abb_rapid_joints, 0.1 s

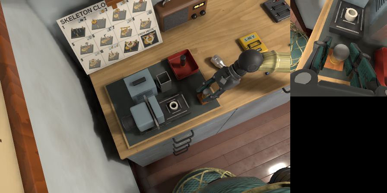R joints 117 68 76 131 129 54 -36, 532 -126 78, 0 70 -71, 100 0 0, 40. Torso joints 431. Camera 251 156 1086, 36 -4 -93, -39 -91 -11
MoveAbsJ [117.4,68.4,76.1,131.0,129.3,54.1,-35.9], vmax, fine, tool0;
g_MoveTo 40.4;
Set_torso [431.4];

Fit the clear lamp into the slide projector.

MoveAbsJ [117.6,68.2,76.0,130.9,129.1,54.4,-35.6], vmax, fine, tool0;
g_MoveTo 15.4;
